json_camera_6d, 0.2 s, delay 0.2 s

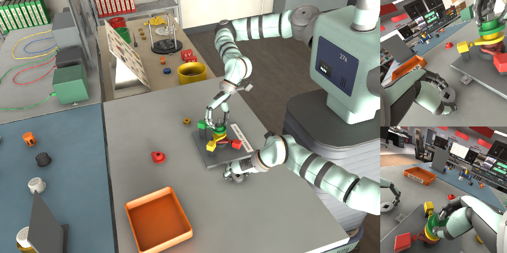R 101 -7 1009, 17 94 31, -96 23 -16, 26, tips 13 20 104, 20 59 105, 6 59 105. L 154 156 935, 4 53 85, 99 -12 3, 36, tips 13 -15 105, 20 -63 105, 5 -64 105. Base. Camera 754, -7 -76 -65
{"right": {"position": [0.101, -0.007, 1.009], "rotation": [0.220, 0.270, -0.937, -0.961, 0.225, -0.161], "gripper": 0.026, "thumb": [0.013, 0.020, 0.104], "index": [0.020, 0.059, 0.105], "middle": [0.006, 0.059, 0.105]}, "left": {"position": [0.154, 0.156, 0.935], "rotation": [-0.118, -0.839, 0.531, 0.992, -0.120, 0.031], "gripper": 0.036, "thumb": [0.013, -0.015, 0.105], "index": [0.020, -0.063, 0.105], "middle": [0.005, -0.064, 0.105]}, "base": [0.000, 0.000, 0.000]}

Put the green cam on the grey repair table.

{"right": {"position": [0.102, -0.006, 1.009], "rotation": [0.218, 0.270, -0.938, -0.961, 0.228, -0.158], "gripper": 0.007, "thumb": [0.019, 0.067, 0.076], "index": [0.017, 0.033, 0.094], "middle": [0.004, 0.034, 0.092]}, "left": {"position": [0.154, 0.156, 0.935], "rotation": [-0.118, -0.839, 0.531, 0.992, -0.120, 0.030], "gripper": 0.049, "thumb": [0.013, -0.009, 0.105], "index": [0.020, -0.070, 0.105], "middle": [0.005, -0.070, 0.105]}, "base": [0.000, 0.000, 0.000]}
